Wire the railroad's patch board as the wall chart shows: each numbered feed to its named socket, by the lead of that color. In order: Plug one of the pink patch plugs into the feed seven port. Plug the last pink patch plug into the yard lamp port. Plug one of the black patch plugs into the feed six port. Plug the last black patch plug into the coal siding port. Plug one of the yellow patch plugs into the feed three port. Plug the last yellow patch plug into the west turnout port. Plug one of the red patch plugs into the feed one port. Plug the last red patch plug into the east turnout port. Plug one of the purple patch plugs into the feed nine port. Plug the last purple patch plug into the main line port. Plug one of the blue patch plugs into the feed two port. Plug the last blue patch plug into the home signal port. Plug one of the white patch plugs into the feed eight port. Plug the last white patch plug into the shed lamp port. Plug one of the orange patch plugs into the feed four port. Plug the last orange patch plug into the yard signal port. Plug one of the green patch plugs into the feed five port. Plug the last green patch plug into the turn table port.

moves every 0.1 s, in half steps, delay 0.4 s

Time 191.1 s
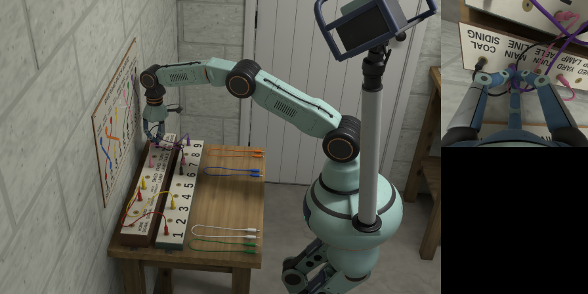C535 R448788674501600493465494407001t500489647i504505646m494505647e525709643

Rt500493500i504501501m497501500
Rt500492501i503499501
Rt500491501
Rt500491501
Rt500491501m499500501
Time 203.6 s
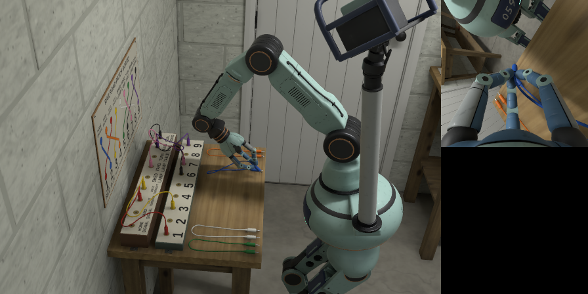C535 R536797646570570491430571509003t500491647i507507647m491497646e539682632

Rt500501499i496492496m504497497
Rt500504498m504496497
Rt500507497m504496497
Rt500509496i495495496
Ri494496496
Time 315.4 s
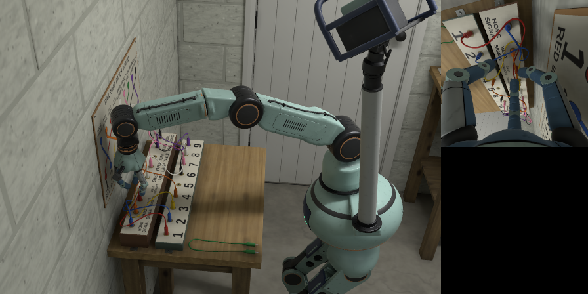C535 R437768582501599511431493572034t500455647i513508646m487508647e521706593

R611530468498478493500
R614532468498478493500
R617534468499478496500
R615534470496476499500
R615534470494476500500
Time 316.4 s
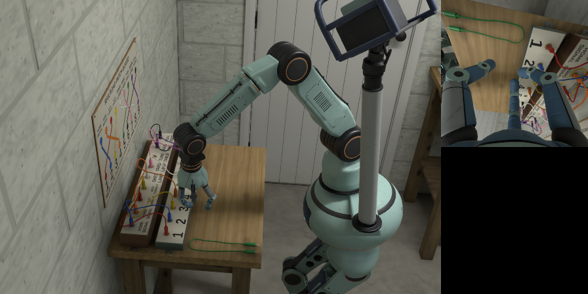C535 R489776568504599510409499542034t500455647i513508646m487508647e551670593

R590544476492476503500
R565552482493482502500
R537556488494490500500
R517556497
R504548504
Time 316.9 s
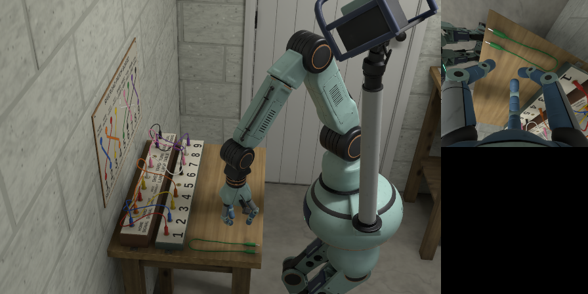C535 R518786559499600504402499517034t500455647i513508646m487508647e565662594

R499536507
R499522507
R500510503
hold
hold
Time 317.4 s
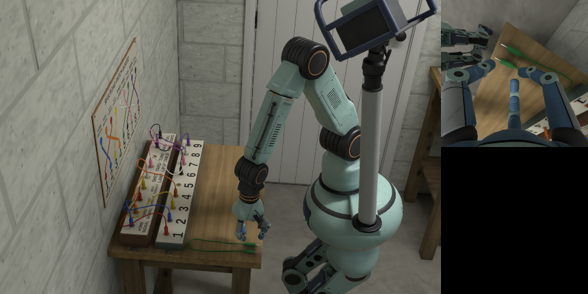C535 R526800558499600501401499511034t500455647i513508646m487508647e562664589

hold
R500510500
R500520500
R500524500
R499522499
R500518500
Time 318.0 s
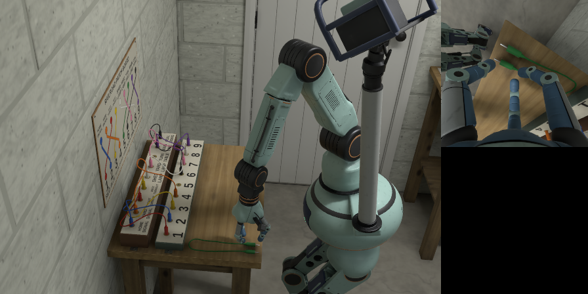C535 R526802558499600501401499511034t500455647i513508646m487508647e560666588

R500514500
hold
hold
hold
Rt500500499i497498500m503498500
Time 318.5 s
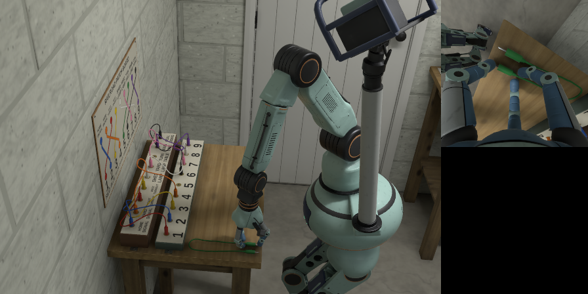C535 R526808558499600501401499511034t500455647i513508646m487508647e556669586

hold
Rt500501499
Rt500501500i497498500m503498500
Rt500501501i497498500m504498500
Rm504498499
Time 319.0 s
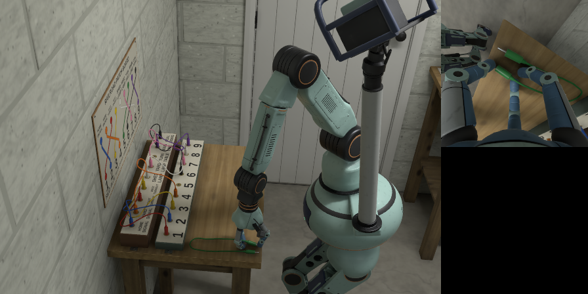C535 R526808558499600501401499511033t500455646i512507646m488507647e556669585

Rt500501502i496498499m504498499
Ri497498499
Rm503498499
Rt500500499m503498498
Rt500499498i498498499m504497497
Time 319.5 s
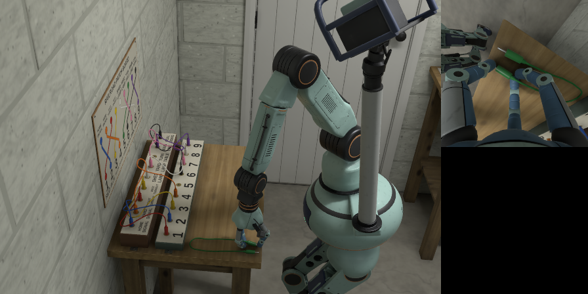C535 R526808558499600501401499511026t500456647i508505646m492505646e556669585

Rt500497498
Rt500497498i499500500m501499499
R499500501500500497500t500499499m500501500
R499500501500500483500t500501500
R497500503498500468500t500502502
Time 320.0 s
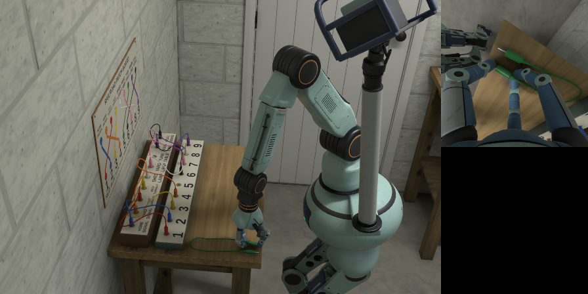C535 R526808558499600501401499511022t500455646i506503646m495502645e556669585

R497500500495500459500
R496500499494500458500t500501501
R496500499494500458500
R497500500495500456500
R497500500496500458500
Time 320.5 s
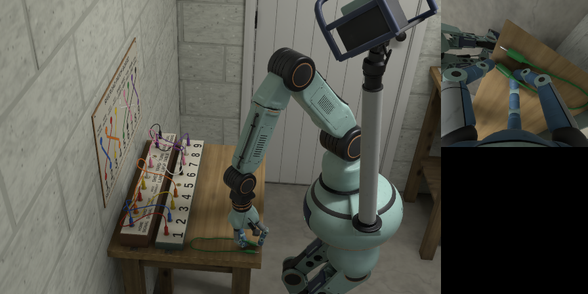C535 R526808559515599499402515511023t500454646i505503646m495503645e552671586

R497502500496500458500
R499502501496500458500
R499502501495500459500
R499500501497500475500
hold
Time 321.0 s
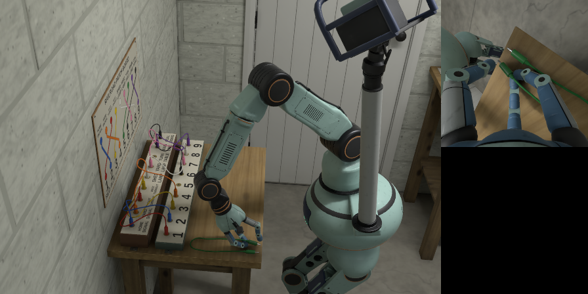C535 R526808558552585495415552510023t500455647i505503646m495503645e539683586

hold
hold
hold
Rt500508500
Rt500503502
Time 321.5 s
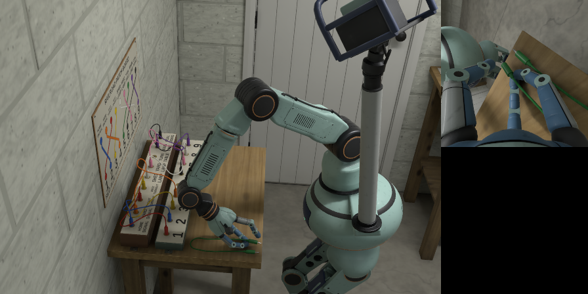C535 R526807558570571492430571508023t500455647i505503646m494503645e530695585

Rt500503502
Rt500503502
Rt500503502
Rt500504501
Rt500504501
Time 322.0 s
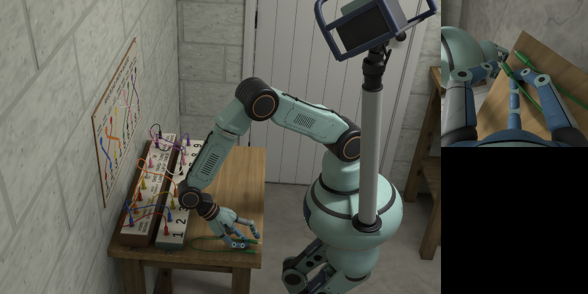C535 R526807558570571492430571508020t500459648i505503646m494503645e530695585

Rt500506500
Rt500506500
Rt500506500
Rt500506500
Rt500507500
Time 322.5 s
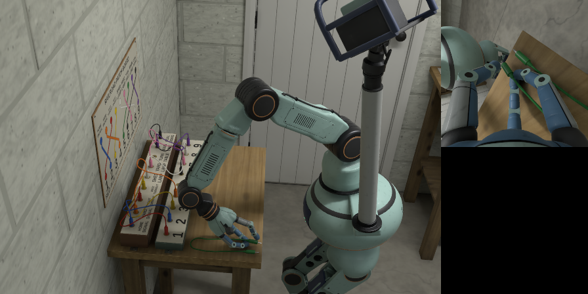C535 R526807558570571492430571508016t500464650i505503646m494503645e530695585

Rt500507499
R500496500t500508499
R500490500t500508498
R500482500t500508498
R500474500t500509498i500498499
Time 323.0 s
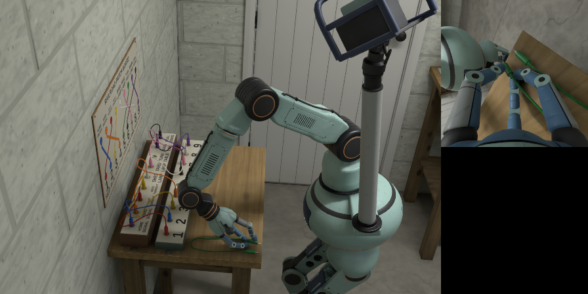C535 R526807558570571492430571508010t500474650i506503646m494503645e530695585

R500468500t500509497m501498500
R500466500t500510497i500496498m501496500
R500470500t500510496i500495498
R500478500t500510496i499495498m502495499
R499488499t500510496i498495498m503494498
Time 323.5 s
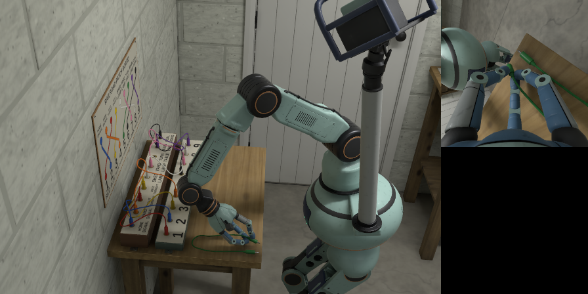C535 R526803558570571492430571508005t500483649i506505646m494504645e532692586

R499496499
hold
Rt500503499i498501500m500500499
Rt500505498i496501500m499500500
R500498500t500507496i494502499m498500499
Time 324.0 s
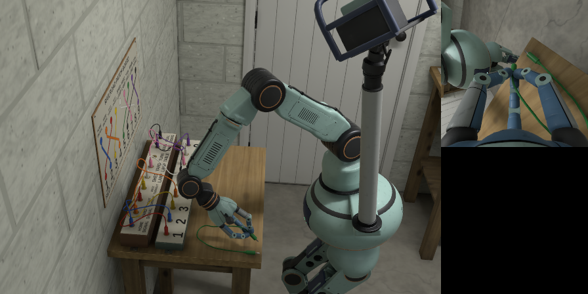C535 R526797558570571492430571508002t500488648i507502645m494504647e534688587

R500488500t500509495
R500474503t500509495i496497498m501497499
R496450513494496503500i498493497m505494497
R491428527487490507500
R481418557472478517500
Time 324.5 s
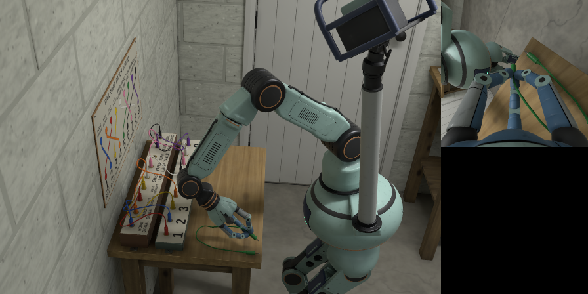C535 R526796558570571492430571508003t500490647i504506646m491506647e534688587

R470422585461466529500t500499501i502496499m506497497
R461444604460458536500t500498502i502495499m507496496
R452462613461452540500t500498502i502495499
R445478611467446543500i500495498m506496496
R439486606471442544500t500503498i498497498m506496496
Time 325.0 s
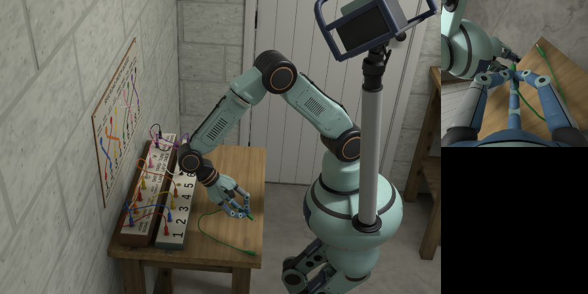C535 R523780567564576489423563489002t500491646i504506646m490505647e542677594

R431490597477436544500t500507496i496499498m505496497
R424494590484430546500
R415496585491426544500
R408498581496420541500
R402500575502416538500
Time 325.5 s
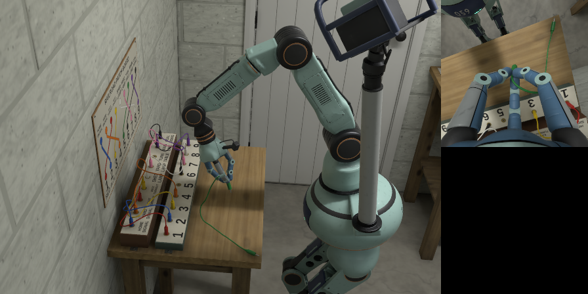C535 R508772596537592485425519436002t500487648i508500645m495504645e555665608

R402504567506416537500
R416516552508428530500
R436528541510440521500
R464544523507464513500
R485558507504484507500
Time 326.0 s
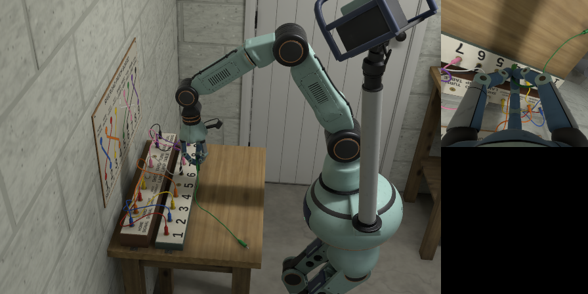C535 R484771618507600495485496401002t500488648i507501645m495504645e555666614

R494562500
R496556496
R496540496500500503500
R496524496
R496510496
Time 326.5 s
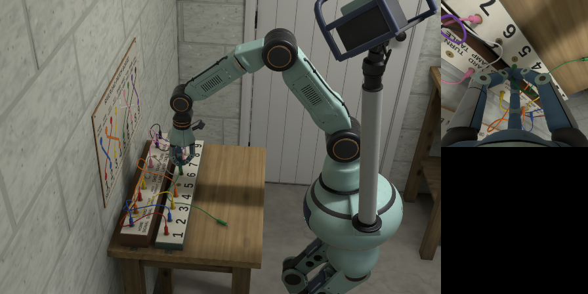C535 R472782626495600501523502403002t500488648i507501645m495504645e548671617

hold
hold
hold
hold
R500504500
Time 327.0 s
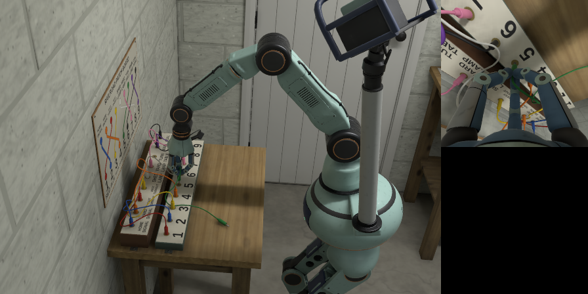C535 R471790625494600501523502403002t500488648i507501645m495504645e543675617

R499508499503500500500
R497510497
R496508496
R497508497
R497508497
hold
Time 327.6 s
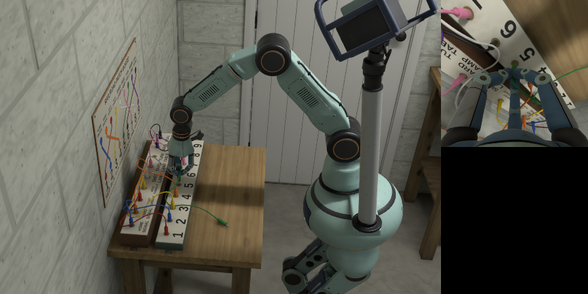C535 R471790625494600502523503403002t500488648i507501645m495504645e543675617

Rt500504498i497503500m500498500
Rt500506498i495504500m500496500
Rt500508497i494503500m501495500
Rt500509496i495502499m501493499
Rt500509496i496499499
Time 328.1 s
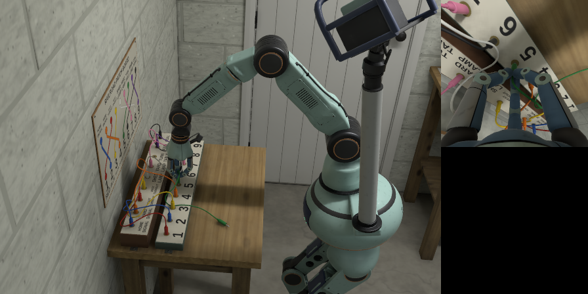C535 R470792625493600502523504403002t500488647i507501645m495504645e542676616

Rt500509495i498496498m504492496
hold
Rt500502499i501497500m502498499
R501506501t500507496i495494496m508495495
R501510501t500512494i489491492m514491491
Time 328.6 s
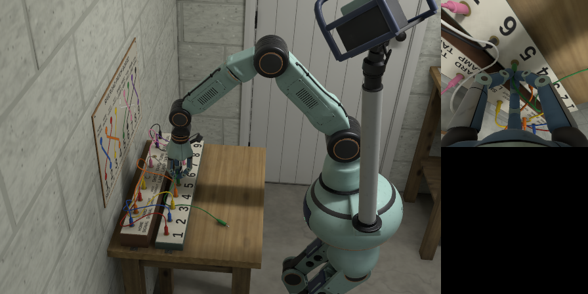C535 R470792624493600502523504403002t500490647i504506646m492505647e542676616

R501514501t500515492i485489489m517489488
R501514501
R501514501
R499518501
R499520501m516489489
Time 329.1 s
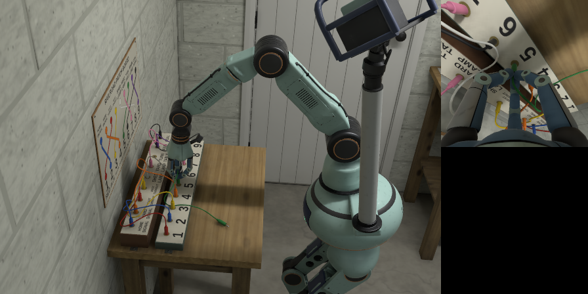C535 R470793625493600502523504403001t500490647i504505646m493505646e541676616

R499524501
R500522500
R499526501
R497502500
hold
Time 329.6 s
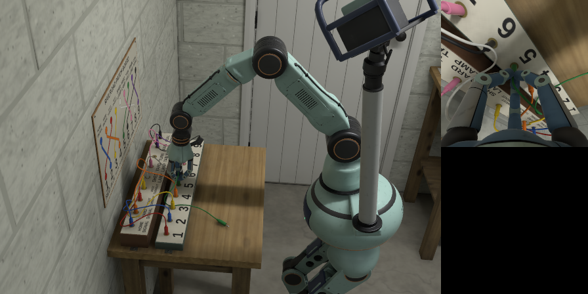C535 R470795625493600502523504403000t500490647i504505646m494505646e540677616

hold
R499504501
hold
hold
R499500501
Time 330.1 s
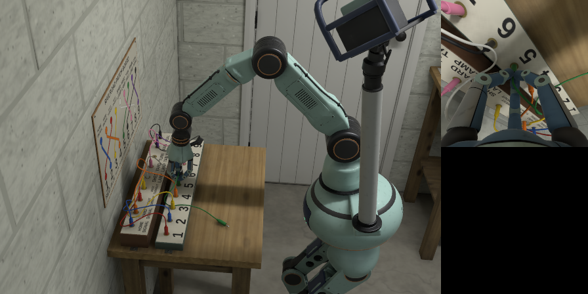C535 R470795625494600502523503403000t500490647i504505646m494505646e541677616

R499498501
hold
R500498500t500511495i490492494m511492493
Rt500512494i489491492m513491492
Rt500511495i490492493m511492493
Rt500496499i504502500m496502500
hold
Rt500495499
Rt500495499i504502500m496502500
Rt500495499i504502500m496502500
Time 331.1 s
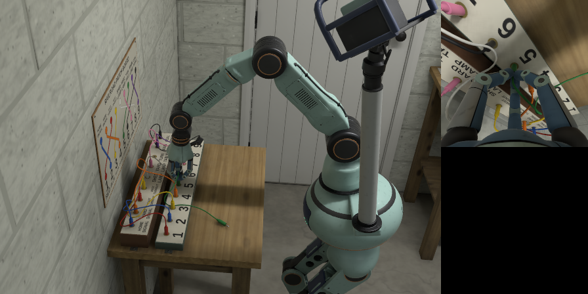C535 R470795625494600502523504403000t500489647i504505646m494505646e541677616

Rt500495499i505501500
Rt500493501i504501501m498500501
Rt500492501i503500501
Rt500491501
Rt500492501
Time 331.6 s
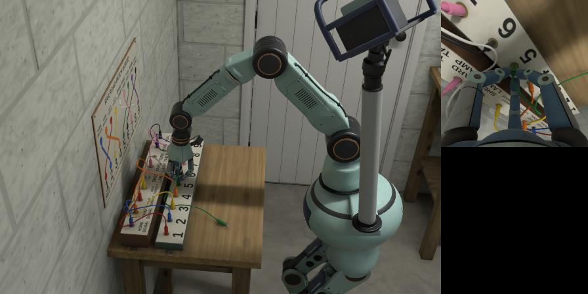C535 R470794625494600502523504403013t500482646i509507646m489508646e541677616

Rt500491500
Rt500491500
Rt500491500
R500498500t500490500
R500490500
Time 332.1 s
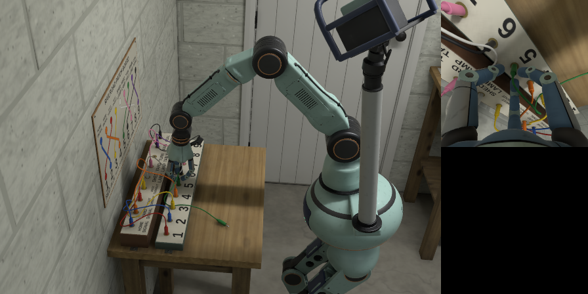C535 R470795625494600502523504403024t500471647i513508647m487508647e541677616

R500476500
R500452500
R500432500
R501426499500502500500
R503432497500508500500
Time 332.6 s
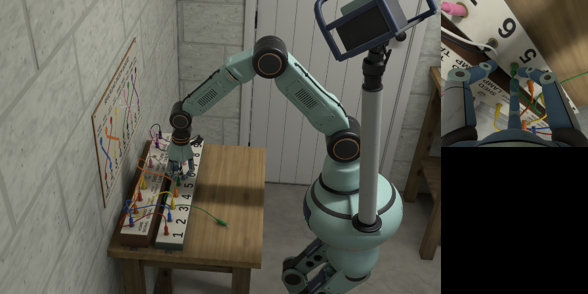C535 R470794625494600502523504403033t500457647i513508647m487508647e541677616

R508448491497524500500
R517468486497544500500
R526486476497564500500
R533494468494574500500
R543500458494578500500
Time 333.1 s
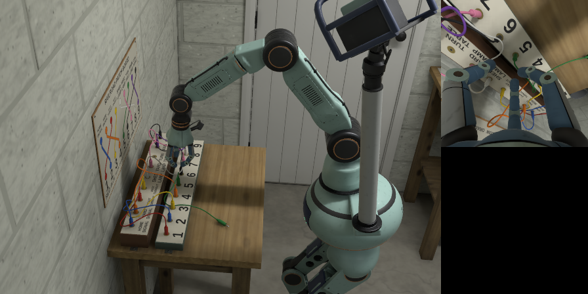C535 R471777624493600502521504402034t500455647i513508647m487508647e549670616

R549500453494578500500
R550500448496576499500
R549502450494574497500
R547506448493576499500
R544508448496576499500
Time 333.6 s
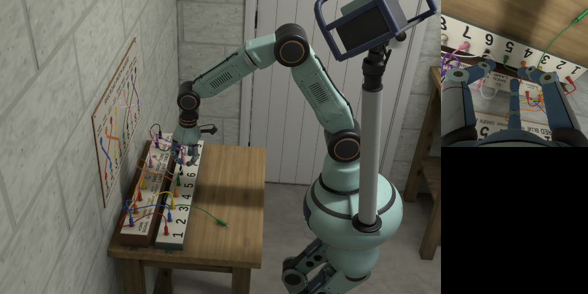C535 R478773617494600503464500407034t500455647i513508647m487508647e556665613

R543510447496574499500
R540512447496574499500
R537516450496574496500
R535518453497574497500
R528522457497576500500
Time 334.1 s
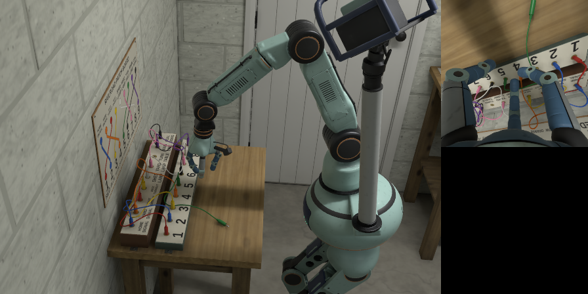C535 R491774603496600502412497453034t500455647i513508647m487508647e564661609

R523528461497576500500
R517540471497568500500
R510552479497556500500
R505564486499536501500
R503570491499518501500
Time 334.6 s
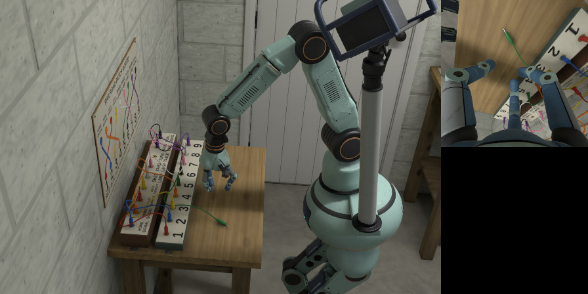C535 R501778590498600502402498520034t500455647i513508647m487508647e566660605

R503564500
R503554506
R503536506500500500500
R503522506500502500500
R501510504
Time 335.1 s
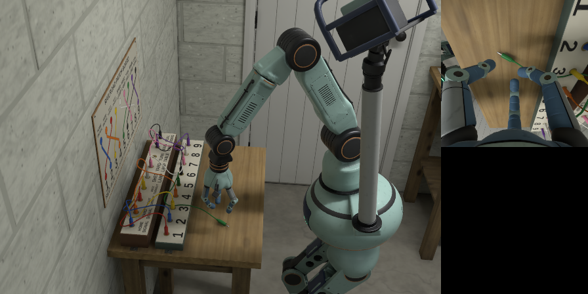C535 R504793584498600502420498560034t500455647i513508647m487508647e558665601

hold
R500500500
hold
hold
R499510499500494500500
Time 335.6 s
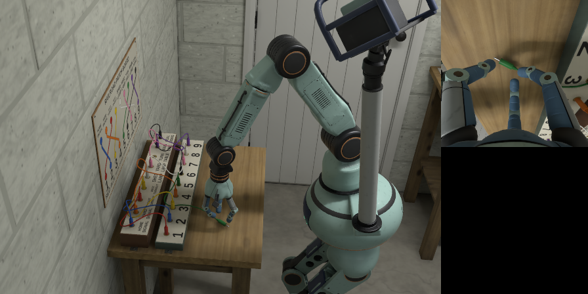C535 R504802586499600501421498561034t500455647i513508647m487508647e552668600

R499522496500488500500
R500526497
R500522500
R500518500
R500512500
hold
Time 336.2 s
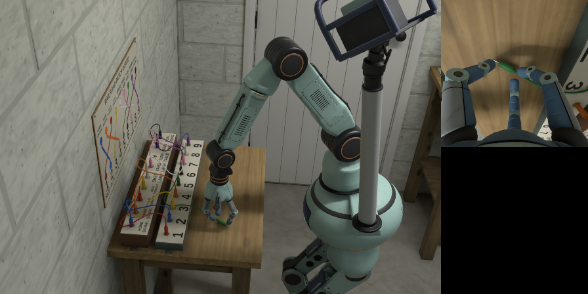C535 R504805585499600501418498557034t500455647i513508647m487508647e550670599

hold
Ri497498500m503498500
hold
Rt500500501m503498500
Ri496498500m504498499
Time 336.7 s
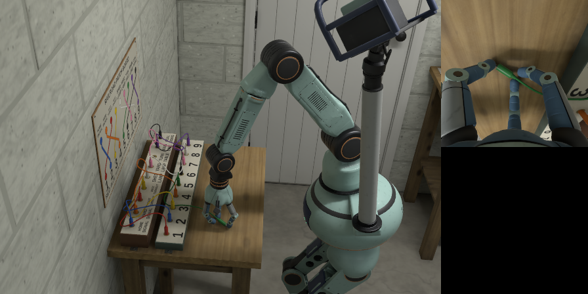C535 R504808585499600501418498557034t500455646i513508647m487508647e547672599

Ri496498499m505497499
Ri496498498m505497498
Ri497498499
Rt500500499i497498499
Ri496498499
Ri495497498m502499499
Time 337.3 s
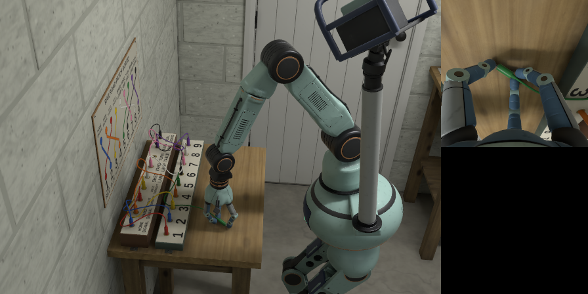C535 R504808585499600501418499557027t500455647i508505647m492505647e547672599

Ri496498498
Ri498499499m501500500
Ri500500499
R499502501500500497500t500502501i500501500
R499502501491500486500
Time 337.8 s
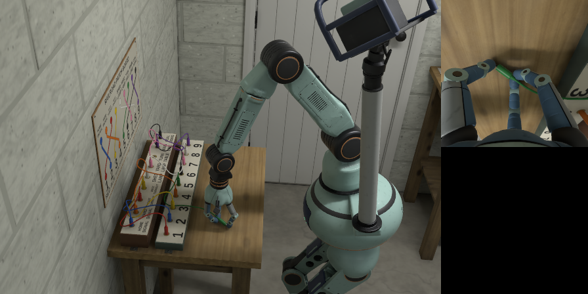C535 R504808585499600501418499557022t500455646i505503646m494503645e547672599

R497502503481500473500t500502501
R497500503477500466500t500501501
R497500503475500465500t500499500i498500499
R497500500475500465500t500498500
R497500500475500465500
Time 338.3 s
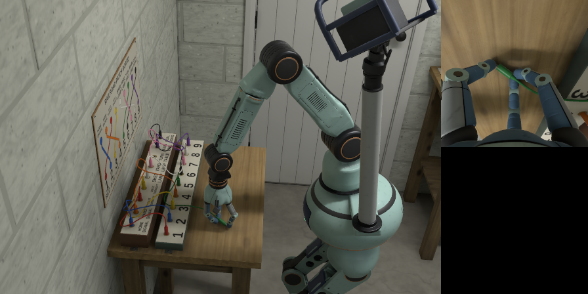C535 R504809585503600498418504557023t500456647i507503646m493503646e546673600

R497500503477500464500
R497500503477500464500
R497502503475500465500
R499502501477500466500m501500499
R499502501487500479500
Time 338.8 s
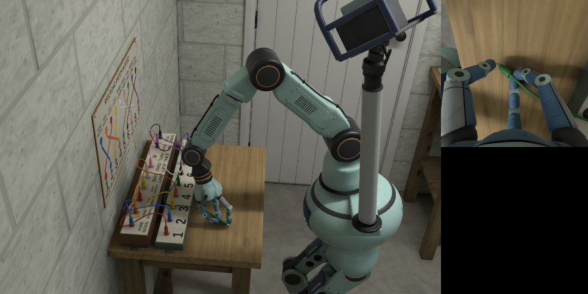C535 R504808585534591476425541551023t500455647i506503646m494503646e535682605

R500500500
R503500500499500499500
hold
hold
hold
